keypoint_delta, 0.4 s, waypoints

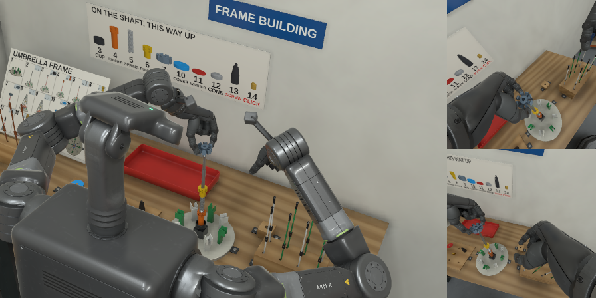R 137 866 1114, -42 87 26, 52 0 86, 11, tips 15 29 125, 16 66 126, 7 44 74, -10 40 66, -21 39 60. L 5 911 1245, 16 97 -20, -75 -1 -66, 22, tips 16 -21 124, 15 -71 125, 6 -45 63, -10 -43 55, -22 -42 51. Base. Camera 1247, 4 59 80, 100 -6 0

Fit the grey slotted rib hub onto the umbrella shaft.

R501500500496500496501500504t500500500i500500500m500500500r500500500l500500500 L501509501510500507487501487t500488498i501511498m500500500r500500500l501501501 B500500500
